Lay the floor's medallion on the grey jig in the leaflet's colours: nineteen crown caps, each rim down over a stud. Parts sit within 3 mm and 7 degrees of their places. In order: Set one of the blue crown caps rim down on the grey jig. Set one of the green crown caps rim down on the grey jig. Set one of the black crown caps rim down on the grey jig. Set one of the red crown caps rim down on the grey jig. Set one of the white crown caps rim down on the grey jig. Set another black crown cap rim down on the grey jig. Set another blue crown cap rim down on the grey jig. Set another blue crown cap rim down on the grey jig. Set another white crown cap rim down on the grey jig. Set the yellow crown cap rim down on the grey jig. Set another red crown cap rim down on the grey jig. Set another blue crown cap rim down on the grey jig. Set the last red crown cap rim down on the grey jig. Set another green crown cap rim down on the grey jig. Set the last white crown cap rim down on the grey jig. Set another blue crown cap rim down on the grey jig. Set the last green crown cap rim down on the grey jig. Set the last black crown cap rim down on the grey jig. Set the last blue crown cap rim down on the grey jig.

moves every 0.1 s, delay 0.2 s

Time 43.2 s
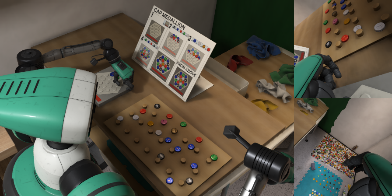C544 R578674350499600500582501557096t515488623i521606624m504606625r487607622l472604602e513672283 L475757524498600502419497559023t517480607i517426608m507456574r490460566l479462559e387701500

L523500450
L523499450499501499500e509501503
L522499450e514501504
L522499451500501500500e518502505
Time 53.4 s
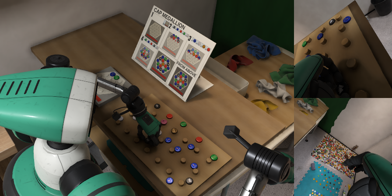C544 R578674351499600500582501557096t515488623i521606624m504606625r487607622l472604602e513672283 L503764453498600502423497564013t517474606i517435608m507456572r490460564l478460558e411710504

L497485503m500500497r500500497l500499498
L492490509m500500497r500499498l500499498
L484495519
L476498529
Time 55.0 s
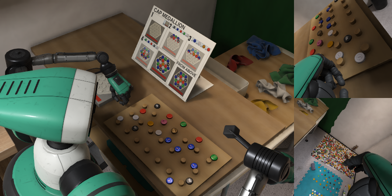C544 R578674351499600500582501557096t515488623i521606624m504606625r487607622l472604602e513672283 L471758502499600502423498564000t517465607i519445608m506457574r490460566l478461560e377698496

Lt500497499i500502499
L500500500t500496500i500501499
L500500499t500502500i499494500
L503500494t500508500i498488500
L506500488500499500500t500514500i498484500
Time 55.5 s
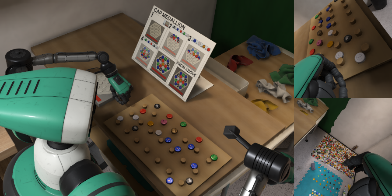C544 R578674351499600500582501557096t515488623i521606624m504606625r487607622l472604602e513672283 L471757502498600502423497564000t517461607i519448608m506456574r490459566l478461560e377698497

L511500479500498500500t499515500i498484499
L515500472500497500500
L519501466500496500500t499506500
L520501462500496500500
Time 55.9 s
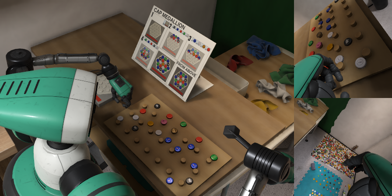C544 R578674351499600500582501557096t515488623i521606624m504606625r487607622l472604602e513672283 L473757499498600502422497563011t517471607i517434608m506456574r490459566l478461560e378698497

L521501460500496500500t500501500
L521501461500496499500
L519501465500496499500
L515501470500497499500
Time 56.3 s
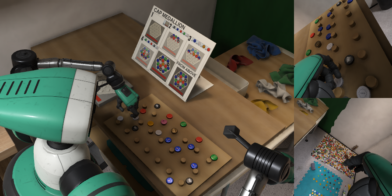C544 R578674351499600500582501557096t515488623i521606624m504606625r487607622l472604602e513672283 L481758485497600502419497559023t516480607i516427607m506456574r490459566l478461560e383701499

L511502478500498500500
L507502486
L503502494500499500500
L501501498
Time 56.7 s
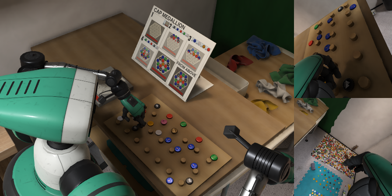C544 R578674350499600500582501557096t515488623i521606624m504606625r487607622l472604602e513672283 L488759471498600502416497555023t516480607i516427607m506456574r490459566l478461560e389704501

hold
hold
L500500500500506500500
L499500500500511500500
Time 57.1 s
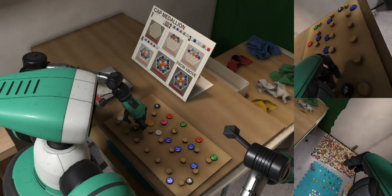C544 R578674351499600500582501557096t515488623i521606624m504606625r487607622l472604602e513672283 L489759469498600502416497554023t516480607i516427607m506456574r490459566l478461560e390705501

L500500500499514500500
L499502500500513500500
L500507500500508500500
L500511500
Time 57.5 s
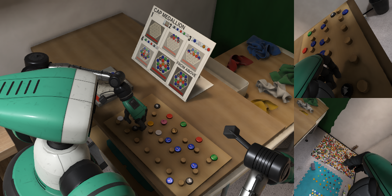C544 R578674350499600500582501557096t515488623i521606624m504606625r487607622l472604602e513672283 L489759469498600501425497566023t516480607i516427607m506456574r490459566l478461560e392705502

L500511500e502500500
L500508500e500497501
L500504500e500497501
Le499501500
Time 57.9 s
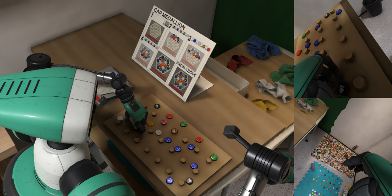C544 R578674351499600500582501557096t515488623i521606624m504606625r487607622l472604602e513672283 L489764469498600502428497569023t516480607i516427607m506456574r490459566l478461560e394707502

hold
hold
hold
Lt501495500i501505501
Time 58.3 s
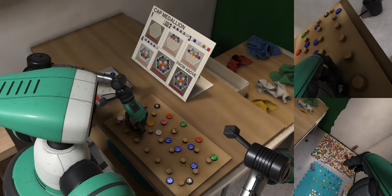C544 R578674351499600500582501557096t515488623i521606624m504606625r487607622l472604602e513672283 L489764469498600502428497569023t516480607i517427607m506456574r490459566l478461560e394706502

hold
Li500505500
Lt500498500i500505500
Li501505500
Lt500498500i501505500
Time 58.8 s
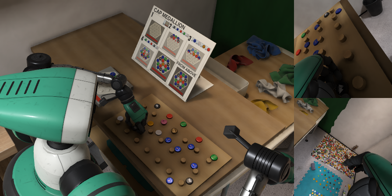C544 R578674350499600500582501557096t515488623i521606624m504606625r487607622l472604602e513672283 L489764469498600502428497569016t517475607i517431608m506456574r490459566l478461560e394706502

Lt500497500i500505500
Lt500500499i500502499
Lt500498498i500503498m500500497r500500497l501499498
hold
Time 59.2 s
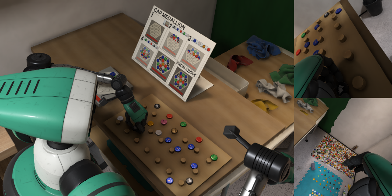C544 R578674350499600500582501557096t515488623i521606624m504606625r487607622l472604602e513672283 L489764469498600502428497569013t517474607i518436609m506456574r490459566l478461560e394706502

L500498500t500496499i500504499m500500497r500500497l501500497
L500496500i501505498m500500497r500500497l500500498
L500491500m500500497l500500498
L500486500m500500497r500500497l500499498
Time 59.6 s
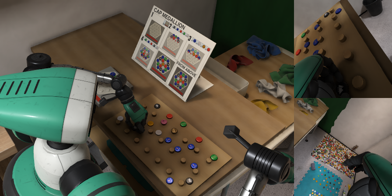C544 R578674351499600500582501557096t515488623i521606624m504606625r487607622l472604602e513672283 L489764469498600502428497569013t517474606i517435608m506456572r490459564l479461558e394706502

L498485503
L495490510
L491495520m500500499r500499499l500499499
L486498531
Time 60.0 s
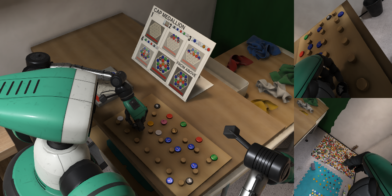C544 R578674350499600500582501557096t515488623i521606624m504606625r487607622l472604602e513672283 L489759469498600502428497569013t517473607i518435608m506456568r490460560l478460555e393705502

L481500540
L479500545
L478499548
L478499548500501500500
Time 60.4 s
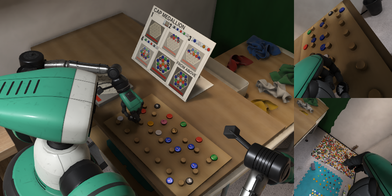C544 R578674350499600500582501557096t515488623i521606624m504606625r487607622l472604602e513672283 L484758481498600502428497569013t517473607i518435608m506456567r490459559l478459554e387703500

L478498548
L478497548500500500500
L478497548
L478499548
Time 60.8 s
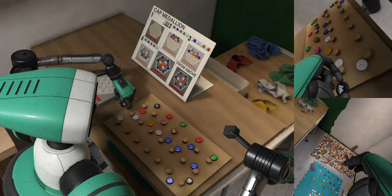C544 R578674350499600500582501557096t515488623i521606624m504606625r487607622l472604602e513672283 L475758500498600502428498570013t517473607i518435608m506456567r490459559l478459554e381700498

L478500548
L478500548
L478500548
L479500549
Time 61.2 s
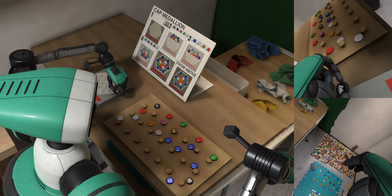C544 R578674350499600500582501557096t515488623i521606624m504606625r487607622l472604602e513672283 L466757520499600501428498569013t517473607i518435608m506456567r490459559l478459554e381700498

L479500547e516502506
L480500544e520504507
L484499537e519505505
L488502526e517504505
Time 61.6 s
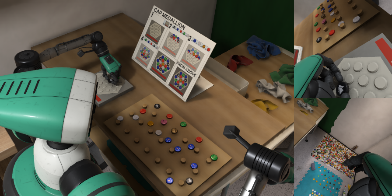C544 R578674350500600500582500557096t515488623i521606624m504606625r487607622l472604602e513672283 L458757537498600501428498569013t517473607i518435608m506456567r490459559l478459554e386701500

L493502515
L497501506
hold
hold
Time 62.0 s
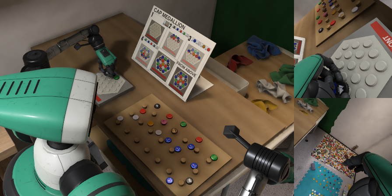C544 R578674351499600500582501557096t515488623i521606624m504606625r487607622l472604602e513672283 L452758551498600501428498569013t517473607i518435608m506456567r490459559l478459554e392703502

L500503499
L500506499
L500506499
hold
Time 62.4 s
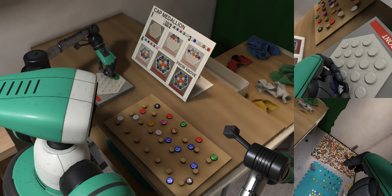C544 R578674350499600500582501557096t515488623i521606624m504606625r487607622l472604602e513672283 L451758551498600502428497569013t517473607i518435608m506456567r490459559l478459554e392703502

hold
L500500500t499497498i500503499
Lt500499500i500501500
Lt500501500i500499500
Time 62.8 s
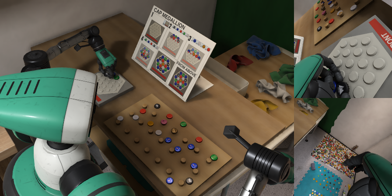C544 R578674350499600500582501557096t515488623i521606624m504606625r487607622l472604602e513672283 L451759551498600502428498569013t518474608i518436608m506456567r490459559l478459554e392703502

L500499500t500502500
L500496500t500503500i500497500
L501492499t500503500i500497500
L504492495500501499500t499505499i499492500m500500503r500500502l500500502
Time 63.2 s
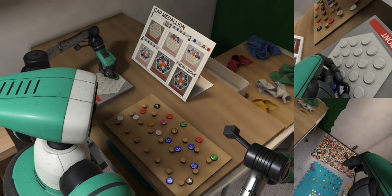C544 R578674351499600500582501557096t515488623i521606624m504606625r487607622l472604602e513672283 L451759551498600501428497569014t517474608i518435608m506456567r490459559l478459554e392703502

L508495490m500500505r500502503
L514498482500503500500t499502499i499496500m500500506r500502504l501502503
L520499474500504500500l501502503
L526499467500505500500m500500502r500500502l501501503
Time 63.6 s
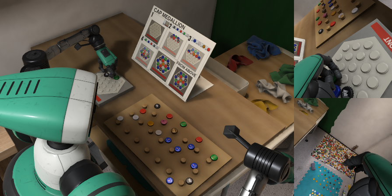C544 R578674351499600500582501557096t515488623i521606624m504606625r487607622l472604602e513672283 L453757549499600502429498570023t517480607i517428608m506456570r490459561l478459555e391703502

L529499463500505500500m500500501r500500502
L531499461500505500500
L532500460500505500500r500499501l500500501
L532500460500505500500r500499501
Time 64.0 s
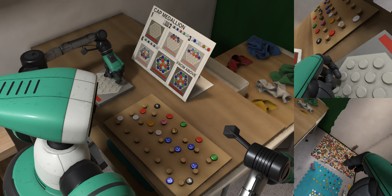C544 R578674351499600500582501557096t515488623i521606624m504606625r487607622l472604602e513672283 L461757539498600502433497574023t516480606i516427608m506456573r490461564l479461558e390703501

L531500460499505500500e511501503
L531499461499505499500
L532499461500505499500
L531500460500506500500
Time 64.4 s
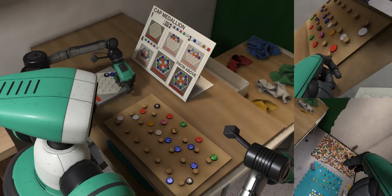C544 R578674351499600500582501557096t515488623i521606624m504606625r487607622l472604602e513672283 L476757521498600502439497579023t516480606i516427608m506456574r490460566l479461560e393704502

L531500461500505500500
L528499465500505500500
L524500470500504499500
L518503478500503499500
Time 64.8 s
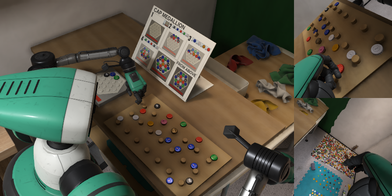C544 R578674350499600500582501557096t515488623i521606624m504606625r487607622l472604602e513672283 L488757505498600503445497583023t516480606i516427608m506456574r490460566l479461560e400706503

L512507485
L506506492499501500500
hold
hold
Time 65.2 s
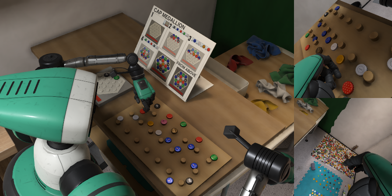C544 R578674350499600500582501557096t515488623i521606624m504606625r487607622l472604602e513672283 L497758495499600503449497586023t516480606i516427608m506456574r490460566l479461560e406708504

hold
hold
L500509500e500499500
L501517500
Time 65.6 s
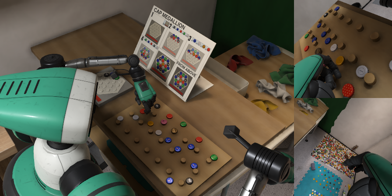C544 R578674350499600500582501557096t515488623i521606624m504606625r487607622l472604602e513672283 L497759494499600502449498586023t516480606i516427608m506456574r490460566l479461560e407709504

L501516500
L500510500
hold
hold
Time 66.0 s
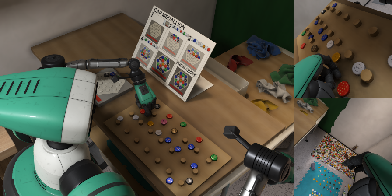C544 R578674351499600500582501557096t515488623i521606624m504606625r487607622l472604602e513672283 L497764494499600502449498586023t516480606i516427608m506456574r490460566l479461560e407709503

hold
hold
Lt501495500i501505500
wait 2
Lt500498500i500504501
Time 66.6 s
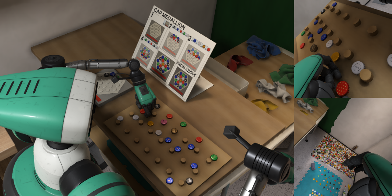C544 R578674350499600500582501557096t515488623i521606624m504606625r487607622l472604602e513672283 L497764494499600502449498586022t516479606i517428607m506456574r490460566l479461560e407710503

Lt500498500i500504501
Lt500498500i500504501
Lt500497500i500505500
Lt500499500i500501500
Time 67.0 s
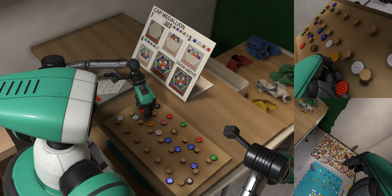C544 R578674350499600500582501557096t515488623i521606624m504606625r487607622l472604602e513672283 L497764494499600502449498586014t517474606i517434608m506456574r490460566l479461560e407710503

Lt500499499i500502499m500500499r500500499l500500499
Lt500498498i500503498m500500497r500500497l501500497
L500500500t501497499i501505499
L500497500m500500497r500500497l501500497
L500492500t500497499m500500497r500500497
L500485500m500500497l500500498
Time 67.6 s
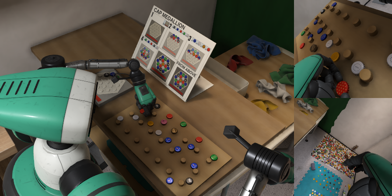C544 R578674350499600500582501557096t515488623i521606624m504606625r487607622l472604602e513672283 L497764494499600502449498586013t517473606i517435608m506456571r490460563l479461557e407710503

L498484503
L494489508m500499498r500499498l500499499
L487496516
L480499525
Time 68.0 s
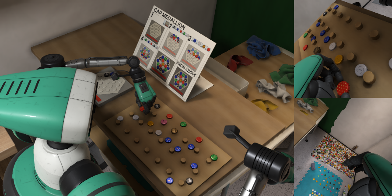C544 R578674351499600500582501557096t515488623i521606624m504606625r487607622l472604602e513672283 L497760494499600502449498586012t518473607i518435609m506456568r490460561l479461555e407708504

L474499533
L470496537
L468495538
L468496539
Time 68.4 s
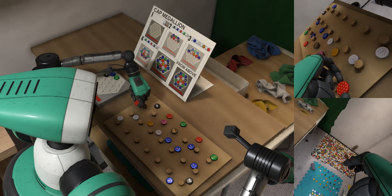C544 R578674351499600500582501557096t515488623i521606624m504606625r487607622l472604602e513672283 L490759504499600502449498586013t518473607i518435609m506455566r490459559l479460554e402707503

L469497539e490492499
L469499539
L469499540
L469500540
